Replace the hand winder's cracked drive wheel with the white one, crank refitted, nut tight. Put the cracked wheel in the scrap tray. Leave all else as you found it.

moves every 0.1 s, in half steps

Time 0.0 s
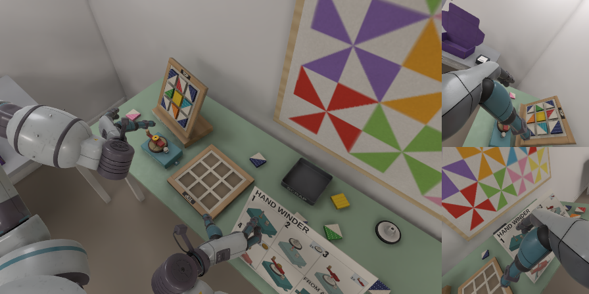C556 R506704323505562579599506489119t521486652i530630654m506630655e541706198 L423683406534551579592497462119t521513652i530370654m506370654e325629367

hold
B500501500
B500504501
B500508503
B499513504
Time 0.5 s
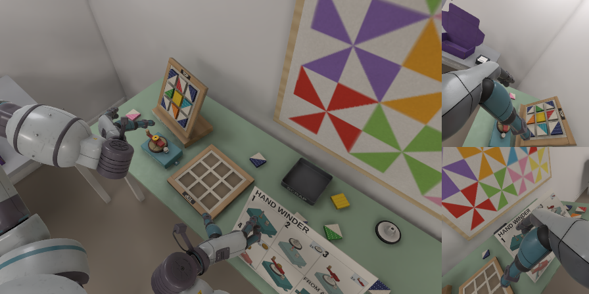C556 R505704324504561579599506490119t521486652i530630654m506630655e540706200 L422683407534551579592497462119t521513652i530370654m506370654e324629368

B499517505
B499521507
B499524508
B499527509
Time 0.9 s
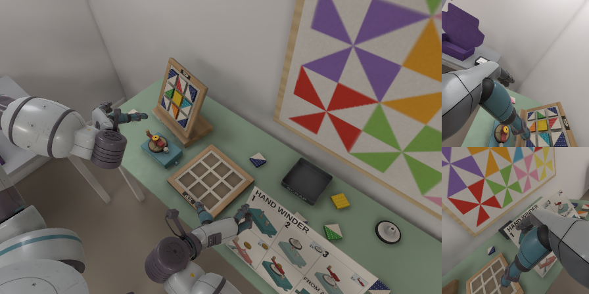C556 R499704334503561579599506492119t521486652i530630654m506630655e537706211 L415683415533551579593497464119t521513652i530370654m506370654e317629374

B499530509
B499532510
B498535511
B498537512
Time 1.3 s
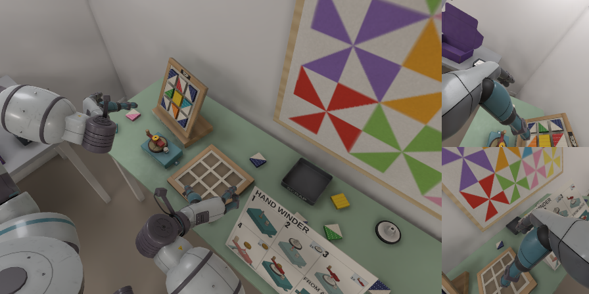C556 R490704350501561579600506494119t521486652i530630654m506630655e531706227 L403683428530551580594497466119t521513652i530370654m506370654e306629384

B498538512
B498538513
B498539513
B498539513
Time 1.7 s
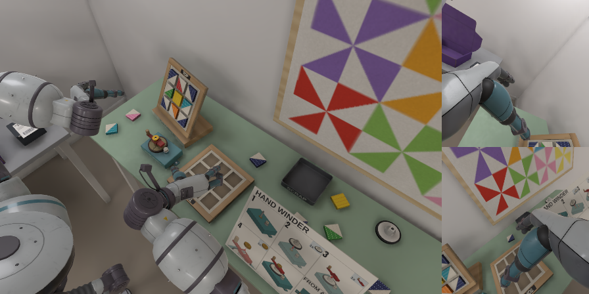C556 R477704368498562579600506498119t521486652i530630654m506630655e523706247 L387683443527551581595497470119t521513652i530370654m506370654e292629396

B498539512
B498538512
B498537512
B499535511
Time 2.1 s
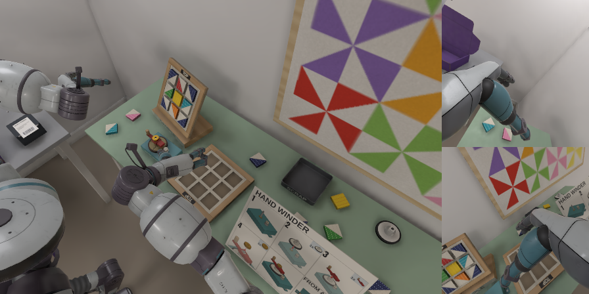C556 R464704386495562579600506502119t521486652i530630654m506630655e514706266 L371684457524551582596497473119t521513652i530370654m506370654e278629407

B499532510
B499530509
B499527509
B499524508
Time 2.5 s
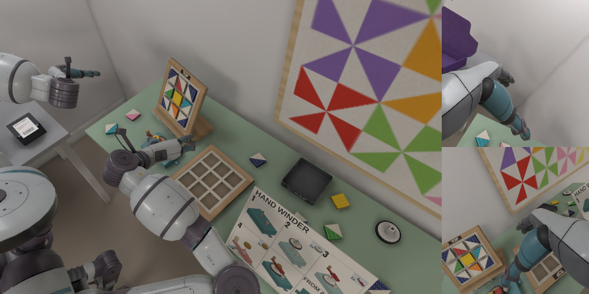C556 R453704399493562578600506504119t521486652i530630654m506630655e507706281 L359684469522551583597497476119t521513652i530370654m506370654e267629415

B499520507
B499516505
B499512504
B500508503
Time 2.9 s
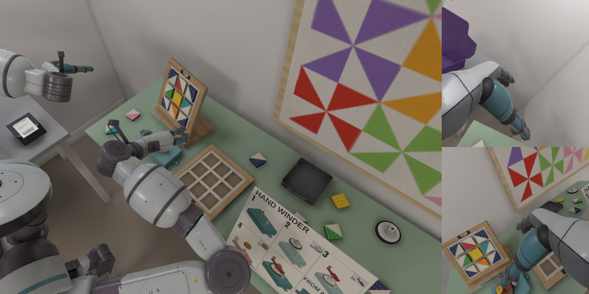C556 R447704407492562578600506506119t521486652i530630654m506630655e502706290 L351684475521551583597497478119t521513652i530370654m506370654e261629420

B500504501
hold
hold
hold
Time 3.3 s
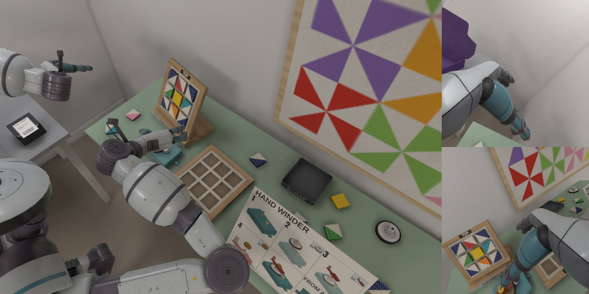C556 R446704408491562578600506506119t521486652i530630654m506630655e502706291 L350683475521551583597497478119t521513652i530370654m506370654e260629420

hold
hold
hold
Li498500500m500512500
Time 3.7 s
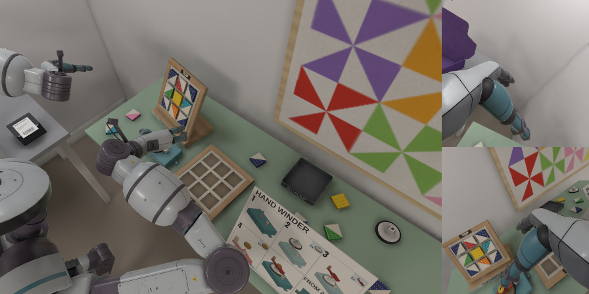C556 R446704408491562578600506506119t521486652i530630654m506630655e502706291 L350684475521551583597497478119t521513652i530370654m506370654e260629420

Li495500500m500542491
Li493500499m501567464
Li494500499m503559446
Lm501531455
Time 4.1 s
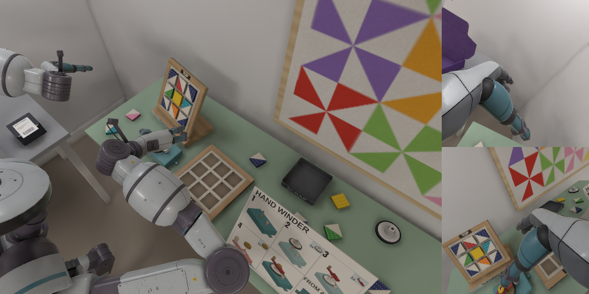C556 R446704408491562578600506506119t521486652i530630654m506630655e502706291 L350683475521551583597497478089t521514652i524371653m507437621e260629420

Lm500507476
Lm501502489
hold
hold
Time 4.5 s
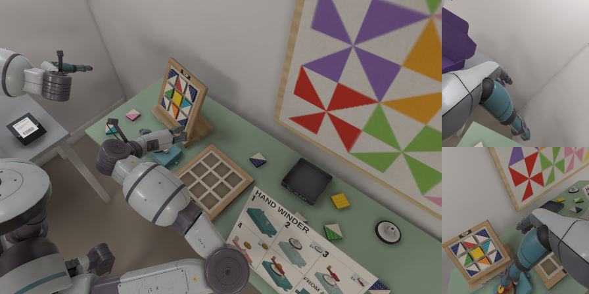C556 R446704408491562578600506506119t521486652i530630654m506630655e502706291 L350683475521551583597497478085t521514652i522371653m508446594e260629420

Lm500500499
Ri498500500m500485500
Ri495500500m500452488
Ri493500499m502431459
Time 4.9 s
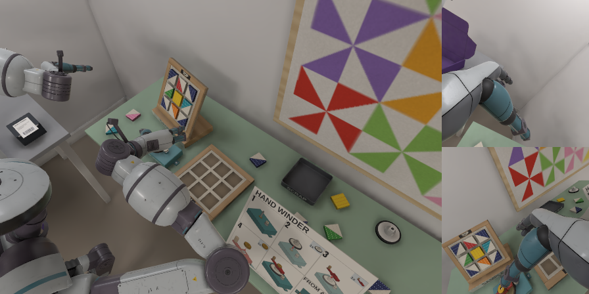C556 R446704408491562578600506506113t521486652i528629654m506610653e502706291 L350683475521551583597497478085t521514652i522371653m508446593e260629420

Ri494500499m503444442
Rm503474453
hold
hold
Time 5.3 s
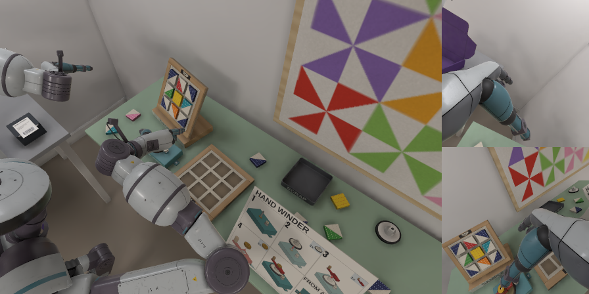C556 R446704408491562578600506506085t521486652i522629653m509555595e502706291 L350683475521551583597497478085t521514652i522371653m508446593e260629420

hold
hold
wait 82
R507510496500494500500t500501500i499491502 L511506495496498499500t500498500i500509502e524476489
R517524488502486499500t500505501i500488502 L527516487489496499500t500495501i500512502e544464495
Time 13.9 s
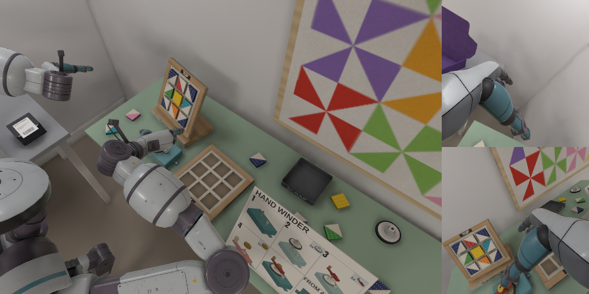C556 R446705408489562578599506509082t522487652i521624654m509555593e502707289 L351685475520553582598496479081t522512652i522376654m508446593e261627420

R539546476504474499500t500508501i500486501 L554528473481492500500t500492501i500514501
R555564468504462499500t500510501i500489500 L575540464471488501500t500491501i500511500
R564576464506454498500t500510500i500490500e493578316 L589550462465484500500t500490500i500511500
R565582461506450500500t500510500i500490500e479564310 L593554461463484501500t500490500i500510500
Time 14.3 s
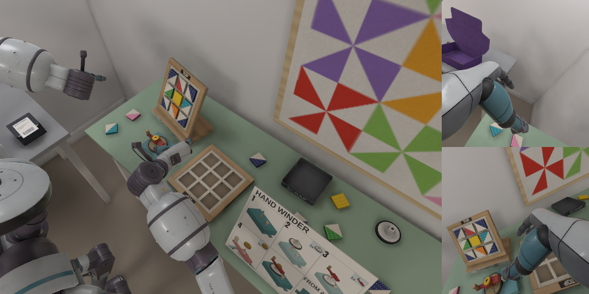C556 R457719401469560574593503536062t522499653i522609654m509555593e503720262 L367694467512569572599493490062t522501653i522392654m508446593e281619424

R562580462506450500500t500511500i500489500e469548332 L592556459462484499500t500489500i500511500
R558574463508454500500t500511500i500489500e466530362 L593556457460484498500t500489500i500511500
R546556471508464500500t500511500i500489500 L598560457458482498500t500489500i500511500
R532536482506476500500t500511500i500495500 L598562457458482498500t500489500i500511500
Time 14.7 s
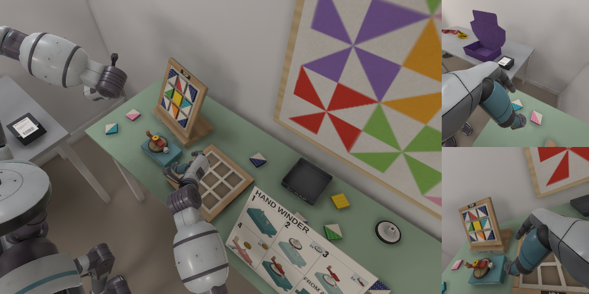C556 R466732394450558564579500561042t522513653i522595654m509555593e497727234 L386707456504586551600492505042t522487653i522405654m508446593e308617430

R519518492t500511500i500495500 L598562459460484498500t500489500i501511500
Rt500510500i500497500 L596562460460484498500t500489500i500504500
Ri501490499m500500498 L596562458458484498500t500490500i500504500e597552550
R499500498500500500500t500498500i500500501m500500499 L598562457457484496500t500495500i500499500e588572561
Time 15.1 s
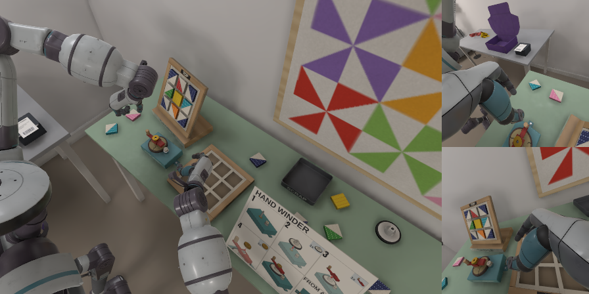C556 R467734393448557563577500564028t522523653i522588654m509555592e496727231 L407721446500597525598495520025t521475653i522413654m508446593e331623438

Rt500499500i500501500 L593560461461484495500t500493499i501511498m500500499e574592571
Rt500505500i500497500 L584556466463484497500t500501500i500500501m500500499e560610578
Rt500504500i500501500m500500501 L561542475472488496500t500498500i500500501m500500501e542602567
Ri500501500 L539528484480492498500t500494499i500504499m500500501e523578547
